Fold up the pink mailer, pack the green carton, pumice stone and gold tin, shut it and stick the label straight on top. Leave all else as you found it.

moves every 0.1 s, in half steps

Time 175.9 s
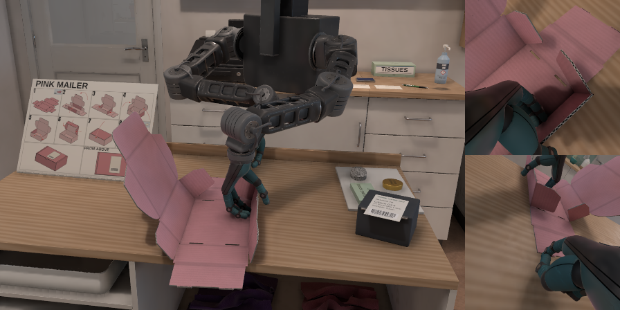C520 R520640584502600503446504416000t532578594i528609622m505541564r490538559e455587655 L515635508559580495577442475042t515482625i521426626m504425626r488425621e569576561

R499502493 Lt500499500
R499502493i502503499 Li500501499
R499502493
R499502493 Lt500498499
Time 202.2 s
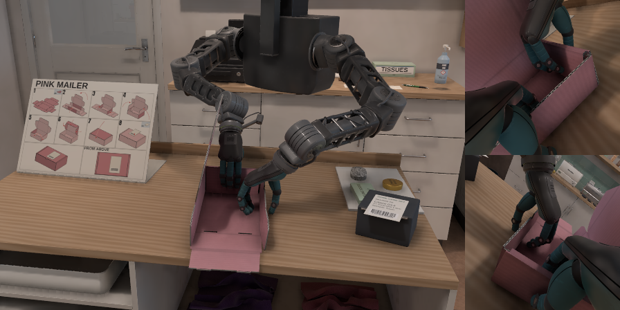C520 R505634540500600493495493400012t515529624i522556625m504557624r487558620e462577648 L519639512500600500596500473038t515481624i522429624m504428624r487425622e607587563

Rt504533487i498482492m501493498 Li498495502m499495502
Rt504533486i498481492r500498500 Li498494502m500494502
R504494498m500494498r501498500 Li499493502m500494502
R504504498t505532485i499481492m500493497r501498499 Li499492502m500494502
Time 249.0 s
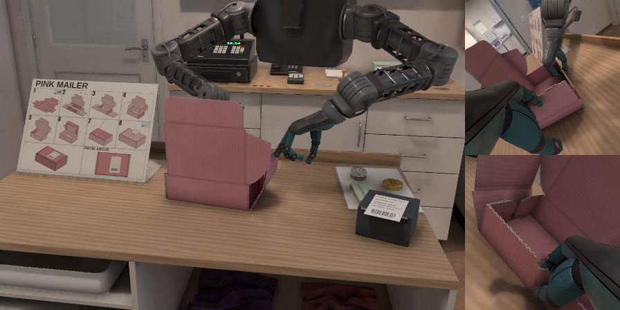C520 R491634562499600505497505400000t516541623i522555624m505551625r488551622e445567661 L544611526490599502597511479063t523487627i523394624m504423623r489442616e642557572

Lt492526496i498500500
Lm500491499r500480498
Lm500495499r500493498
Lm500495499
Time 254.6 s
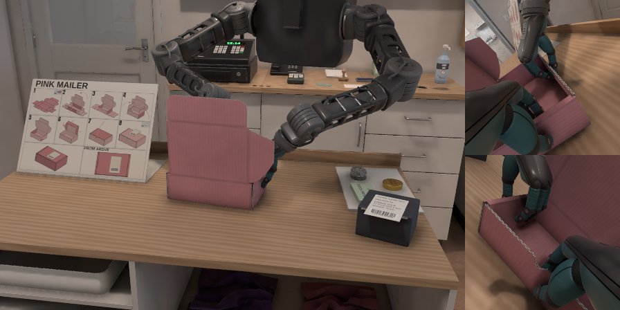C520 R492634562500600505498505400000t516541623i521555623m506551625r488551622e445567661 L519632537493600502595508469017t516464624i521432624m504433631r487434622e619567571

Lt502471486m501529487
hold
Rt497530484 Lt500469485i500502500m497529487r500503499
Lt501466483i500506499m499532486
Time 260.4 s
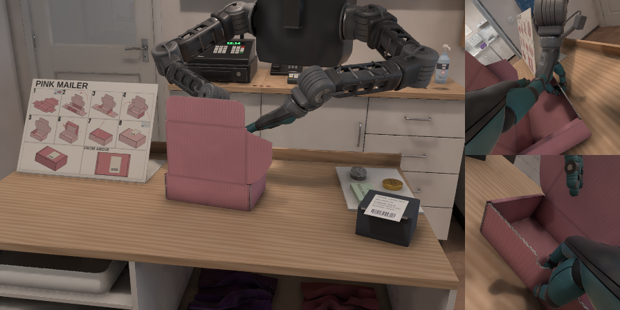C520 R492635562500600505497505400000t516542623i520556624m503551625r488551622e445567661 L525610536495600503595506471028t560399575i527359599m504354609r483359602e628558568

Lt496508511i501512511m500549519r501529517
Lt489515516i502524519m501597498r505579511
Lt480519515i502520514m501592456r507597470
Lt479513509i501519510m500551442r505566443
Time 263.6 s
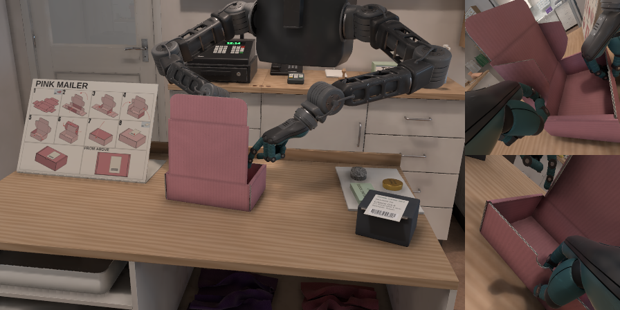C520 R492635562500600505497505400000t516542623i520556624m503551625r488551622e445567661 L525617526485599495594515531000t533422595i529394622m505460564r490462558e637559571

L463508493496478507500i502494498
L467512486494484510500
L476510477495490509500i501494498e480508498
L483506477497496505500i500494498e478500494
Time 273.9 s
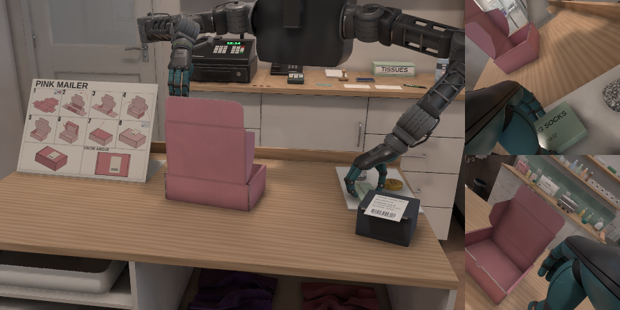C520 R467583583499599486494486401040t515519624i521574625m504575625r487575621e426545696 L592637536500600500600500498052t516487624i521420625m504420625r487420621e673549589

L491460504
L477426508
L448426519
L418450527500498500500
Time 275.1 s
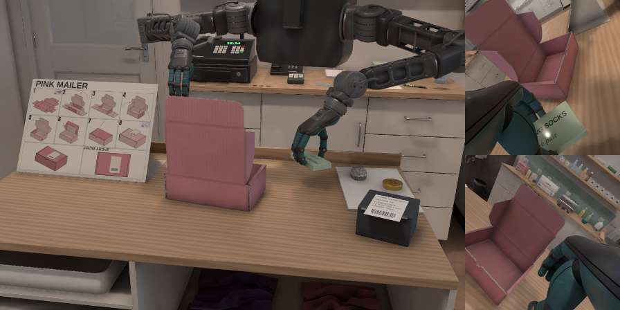C520 R467583583499599486494486401040t515519624i521574625m504575625r487575621e426545696 L555617549501600500593499538052t516487624i521420626m504420625r487420621e663549580

L441484519499460502500
L441484519500460500500
L440484521500460500500
L440484521500460500500
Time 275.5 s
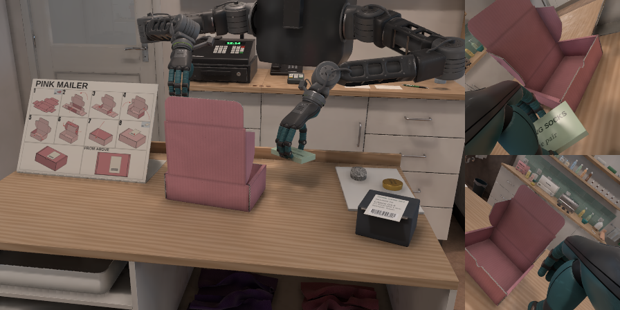C520 R467583583499599486494486401040t515519624i521574625m504575625r487575621e426545695 L541614553500600500577500564052t516487624i521420626m504420625r487420621e653553575

L440484521500462500500
L440486521500462500500
L440486521498462499500
L438484520498460499500e408514480
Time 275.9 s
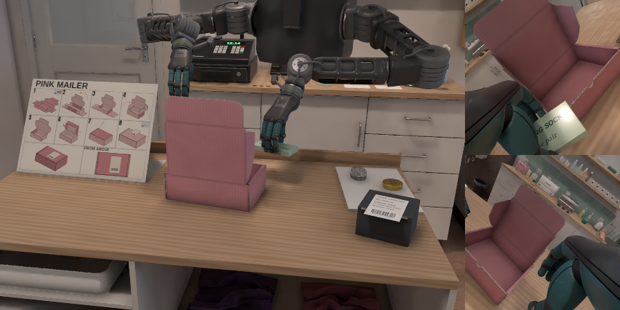C520 R467583583499599486494486401040t515519624i521574625m504575625r487575621e426545695 L529611558500600500557500582052t516487624i521420626m504420625r487420621e637559570

L433484517500462500500
L428488509500462500500
L418496490500468500500
L410502467498476499500t499477496m501509498
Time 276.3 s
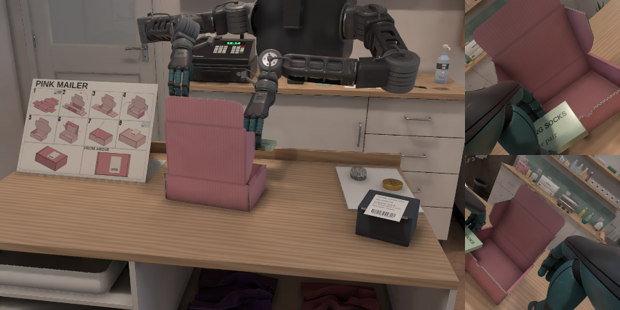C520 R467583583499599486494486401040t515519624i521574625m504575625r487575621e426545695 L513609558500600501535499594052t515487624i521420626m504420625r487420621e617561568

L412514445e406500507
L419528436499496502500e423500509
L442556437e442510513
L462578446
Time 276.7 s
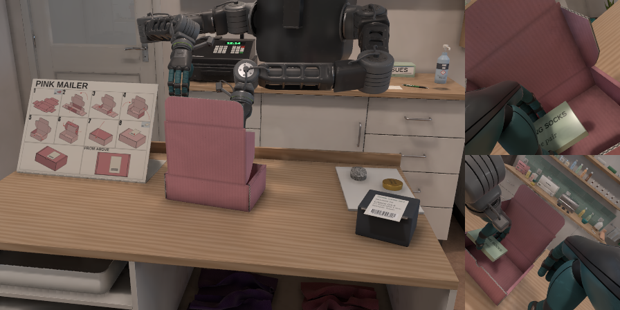C520 R467583583499599486494486401040t515519624i521574625m504575625r487575621e426545696 L500615547500600501531499595052t515487624i521420626m504420625r487420621e600562570

L480586459
L490580469
L495568476
L498558480
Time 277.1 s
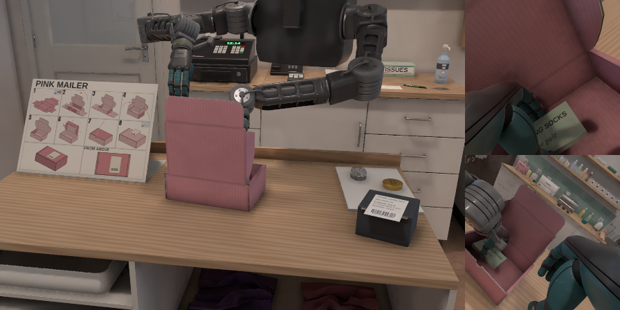C520 R467583583499599486494486401040t515519624i521574625m504575625r487575621e426545696 L496632540500600501531499595052t515487624i521420626m504420625r487420621e595568574

L497544485
L497532489
L498520492
L500512496
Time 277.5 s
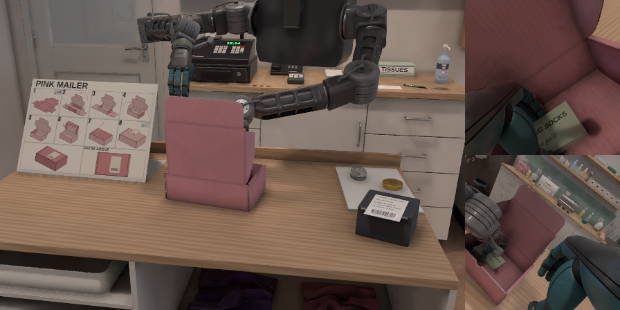C520 R467583583499599486494486401040t515519624i521574625m504575625r487575621e426545696 L496638538500600500532500595052t515487624i521420626m504420625r487420621e593571576

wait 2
Lt500483498i499509499m500507499r501502500
Lt500494500i500503500m500502500r500501500
Lt500501500i500499500m500499500r500499500
Lt500503500i500497500m500497500r500497500
Lt500504500i500495500m500495500r500495500
Lt500506500i500492500m500493500r500493500
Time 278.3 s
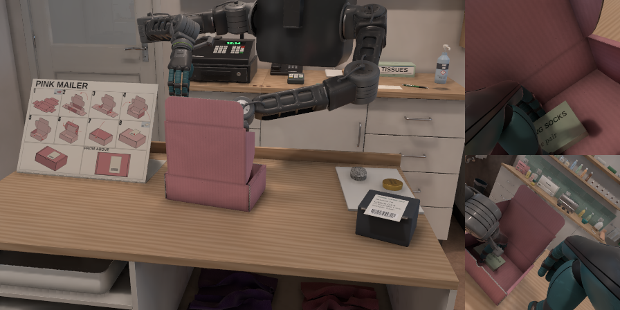C520 R467583583499599486494486401040t515519624i521574625m504575625r487575621e426545696 L496638538500600500532500595059t515491624i521417626m504417626r488417621e593571576

Lt500504500i500495500
L498500499
L499492502m500498500e500490496
L504458514t500499500e511478485
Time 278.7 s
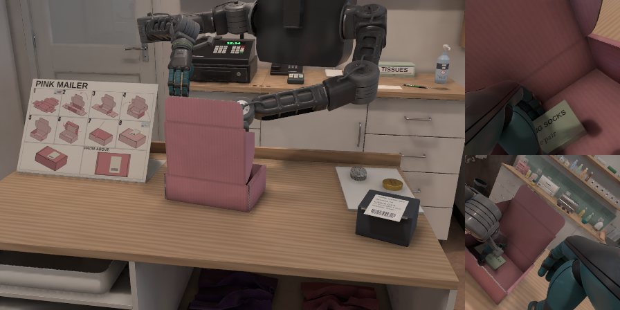C520 R467583583499599486494486401040t515519624i521574625m504575625r487575621e426545696 L496638538500600500532500595068t515495624i521412626m504412626r487412621e593570576

L507420527m500500499
L510398535m500501500
L514398540
L530410549
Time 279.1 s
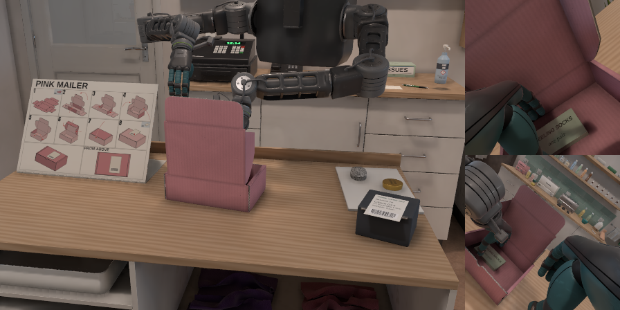C520 R467583583499599486494486401040t515519624i521574625m504575625r487575621e426545696 L498620544499600500532500595067t515494624i521412626m504412625r488412621e598564572

L550428558e549478482
L569452565501502498500e564482484
L581472564501506498500e576490488
L589492558501516498500e591496494
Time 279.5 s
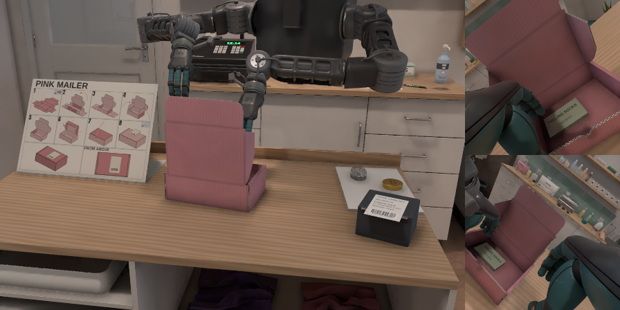C520 R467583583499599486494486401040t515519624i521574625m504575625r487575621e426545696 L510609556499600500533501594067t515494624i521412626m504412626r488412621e610561568

L591504547501526498500e604494499
L584510530501534498500
L575514518501538498500
L567516511501538498500
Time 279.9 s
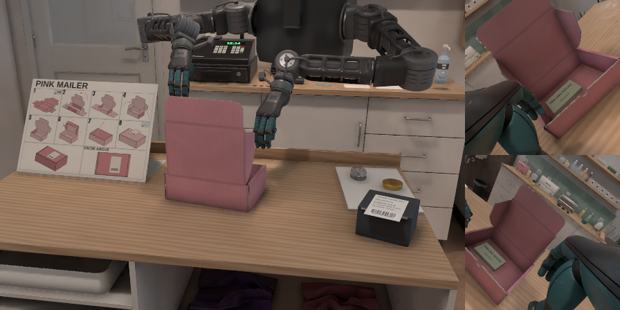C520 R467583583499599486494486401040t515519624i521574625m504575625r487575621e426545696 L527610563500600499552501585067t515494624i521412626m504412626r488412621e631559569

R500500500 L564516509503538499500
L562516508503538499500
L562516508503538499500
L562516508500538500500
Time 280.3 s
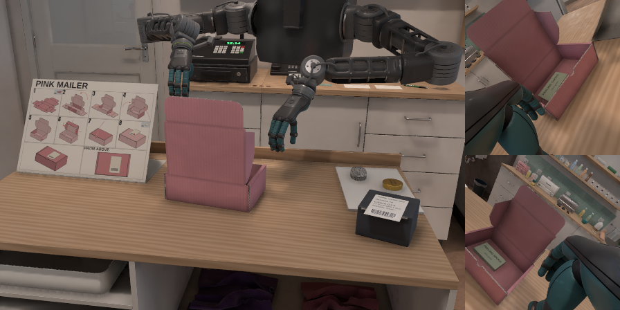C520 R467583583499599486494486401040t515519624i521574625m504575625r487575621e426545696 L540613565500600500573500568067t515494624i521412626m504412626r488412621e649556574

L561514507500540500500
L561514507500540500500
L561514507502538501500
L562516508502538501500
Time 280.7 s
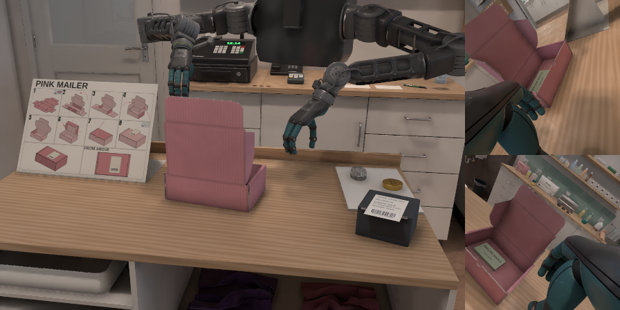C520 R467583583499599486494486401040t515519624i521574625m504575625r487575621e426545696 L552616566500600500589500546067t515494624i521412626m504412626r488412621e664551581

L562514508501538498500
L562514508501538498500
L562514508500540500500
L562516508502540501500
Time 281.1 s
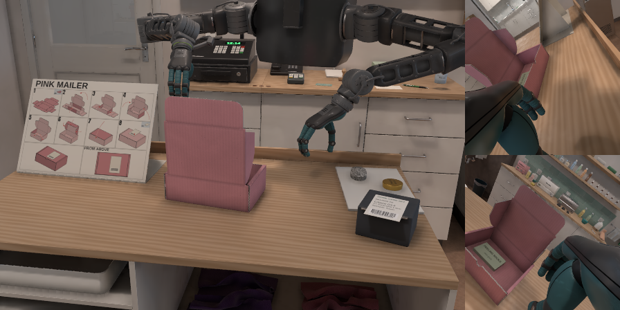C520 R467583583499599486494486401040t515519624i521574625m504575625r487575621e426545696 L565619568500600500598500520067t515494624i521412626m504412626r488412621e674545589

L562516508502540501500
L567516508500540500500
L576518509500538500500
L590522512501532498500
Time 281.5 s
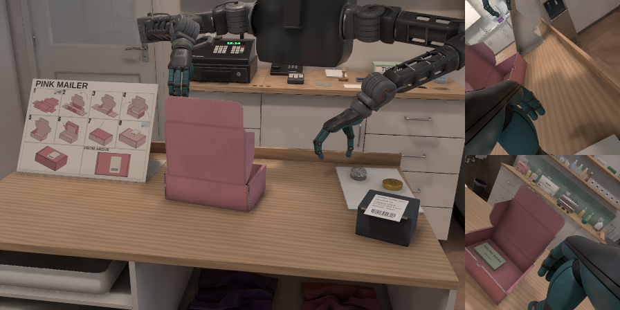C520 R467583583499599486494486401040t515519624i521574625m504575625r487575621e426545696 L578622569500600500600500494067t515494624i521412626m504412626r488412621e680541596

L596524513501522498500
L584520511500512500500
L562516508
L534510505
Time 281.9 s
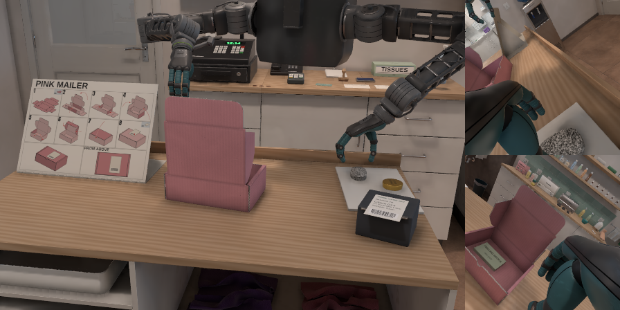C520 R467583583499599486494486401040t515519624i521574625m504575625r487575621e426545696 L595626571500600500599500483067t515494624i521412626m504412626r488412621e687536605

L512504502
hold
hold
hold
L500520500500506500500
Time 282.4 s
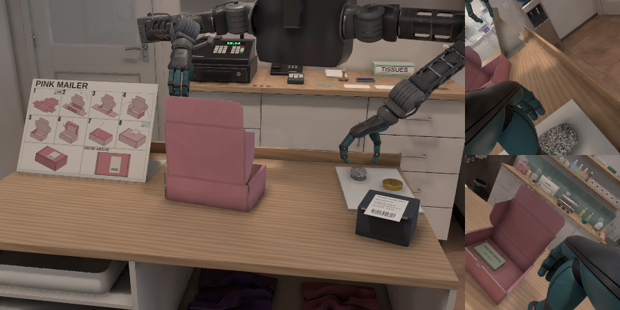C520 R467583583499599486494486401040t515519624i521574625m504575625r487575621e426545696 L597627572500600500599500483067t515494624i521412626m504412626r488412621e687536606

L500538500500512500500
L498546499500510500500
L498538499
L500528500
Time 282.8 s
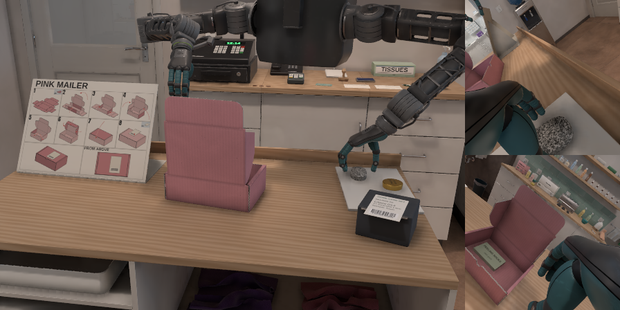C520 R467583583499599486494486401040t515519624i521574625m504575625r487575621e426545695 L596635572500600500597500478067t515494624i521412626m504412626r488412621e685539602

L502518501
hold
hold
hold
Lt500495500i500505500m500506500r500506500
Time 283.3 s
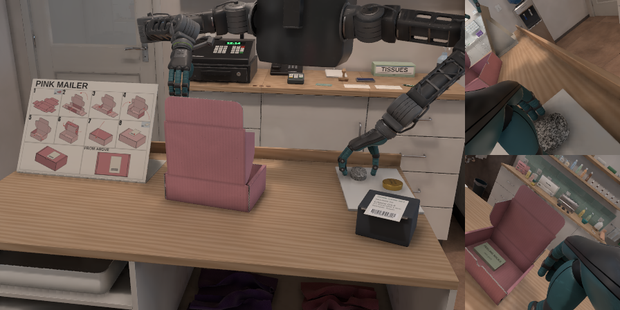C520 R467583583499599486494486401040t515519624i521574625m504575625r487575621e426545695 L597637572500600500598500478067t515494624i521412626m504412626r488412621e684540602

Lt500489500i500511500m500512500r500512500
Lt500489500i500511500m500512500r500512500
Lt500489500i500511500m500512500r500512500
Lt500490500i500512500r500510500
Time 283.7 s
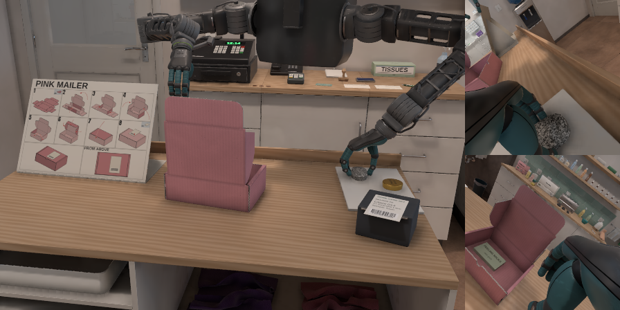C520 R467583583499599486494486401040t515519624i521574625m504575625r487575621e426545696 L597637572500600500598500478046t515484625i521423626m504424626r488424621e684540602

Lt500498499i500502499m500501499r500504500
Lt500488498i500503499m500502499r500501500
Lt501479496i500507498m500503498r500502499
Lt501478495i500510498m500505498
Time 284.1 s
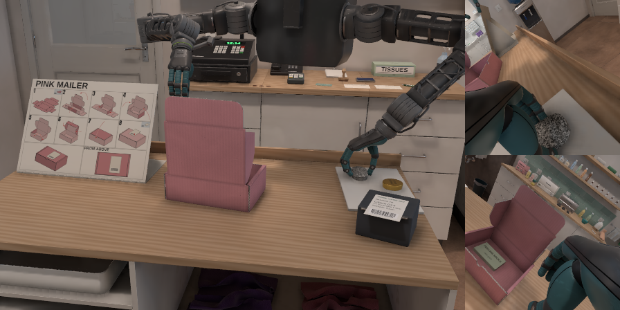C520 R467583583499599486494486401040t515519624i521574625m504575625r487575621e426545696 L597637572500600500598500478042t516483624i521426625m504426626r487428622e684540602

Lt500477495i500513497m500509498
hold
hold
L489460499
L472424496
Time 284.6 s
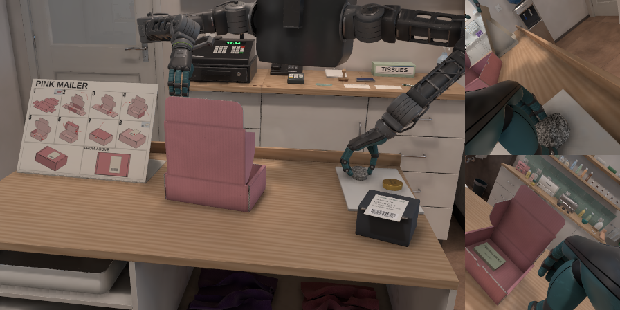C520 R467583583499599486494486401040t515519624i521574625m504575625r487575621e426545696 L596635572500600500597500478041t516482624i521426625m504426626r487428621e685539602

L440422491
L413450487500496500500
L392468487500486500500
L393476485500474500500e453522441
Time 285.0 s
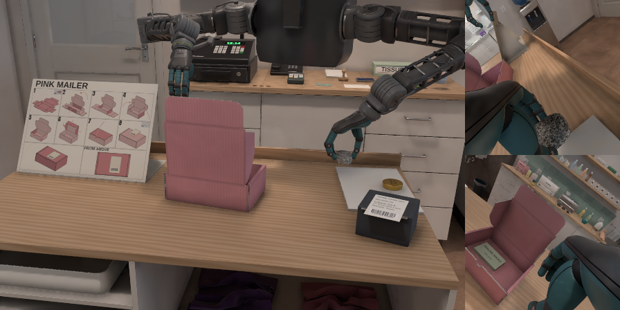C520 R467583583499599486494486401040t515519624i521574625m504575625r487575621e426545696 L580623570500600500598500482041t516482624i521426625m504426626r487428621e680542596

L408480487500466500500e457514450
L425480487500462500500
L435484493500460500500
L438484492499460502500t499478495
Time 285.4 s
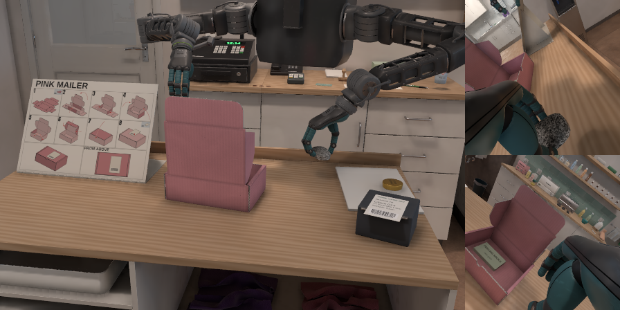C520 R467583583499599486494486401040t515519624i521574625m504575625r487575621e426545695 L565619567501600500600499503041t516482624i521426625m504426626r487428621e672545587

L438486492499458502500
L439486490500458500500
L439486493500460500500
L439484490499460502500
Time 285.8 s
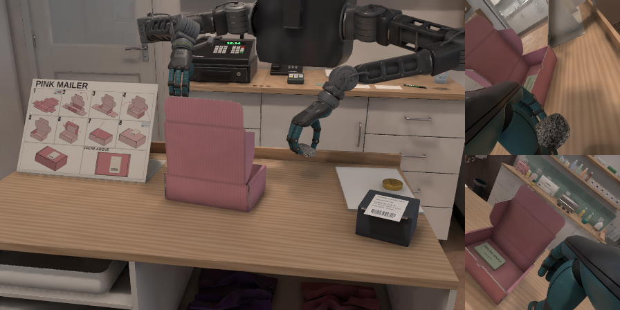C520 R467583583499599486494486401040t515519624i521574625m504575625r487575621e426545695 L551616566501600500594499534041t516482624i521426625m504426626r487428621e663548580

L438484492499460502500
L438484492500458500500
L439486493500460500500
L440486491500460500500
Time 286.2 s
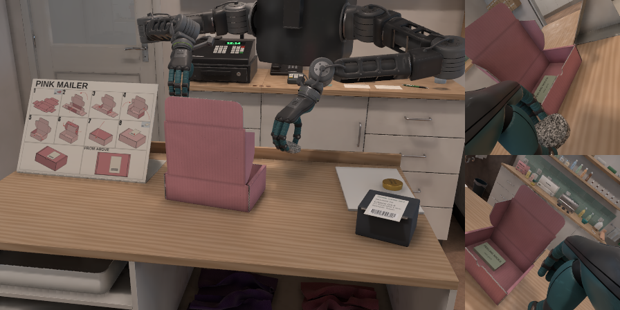C520 R467583583499599486494486401040t515519624i521574625m504575625r487575621e426545695 L539613564500600501581500559041t515482624i521426625m504426626r487428621e650553574

L440486491498460499500
L438484492498460499500
L436484491500460500500
L434488487500460500500
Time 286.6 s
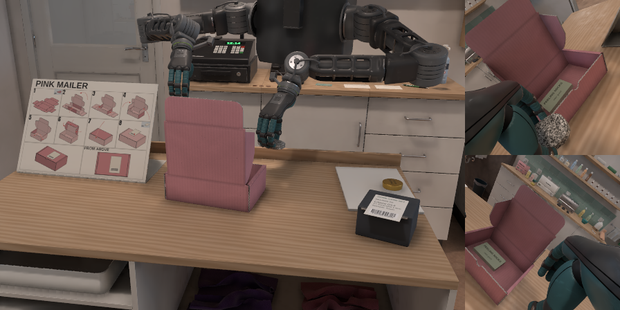C520 R467583583499599486494486401040t515519624i521574625m504575625r487575621e426545695 L526610563500600501562499579041t515482624i521426625m504426626r487428621e633557569

L423490474497464501500
L411496463497468501500
L408504447500480500500e399500500
L414516437500490500500e410498504
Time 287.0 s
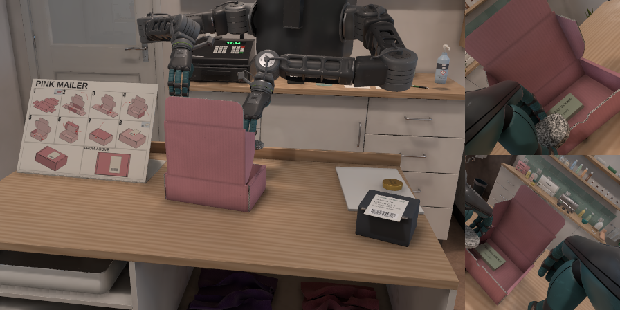C520 R467583583499599486494486401040t515519624i521574625m504575625r487575621e426545695 L512609557500600500544500590041t515482624i521426625m504426626r487428621e612560568

L428538429e428504509
L444560433t498478495i499512498m501508498r501503499e441518515
L464572445e462522515
L482574460e476524514
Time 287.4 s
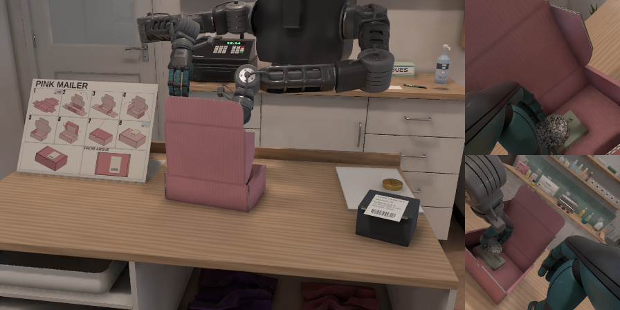C520 R467583583499599486494486401040t515519624i521574625m504575625r487575621e426545695 L497619543501600501541499591041t514482624i521427625m504426626r488427621e599562570

L494566471
L498556480
L497544485
L497534489
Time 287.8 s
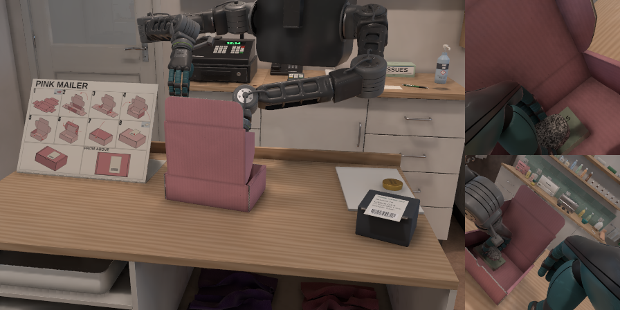C520 R467583583499599486494486401040t515519624i521574625m504575625r487575621e426545695 L496630539500600500542500591041t514482624i521427625m504426626r488427621e596566573

L499520493t501478495r501503500
L500510496
hold
L500502500
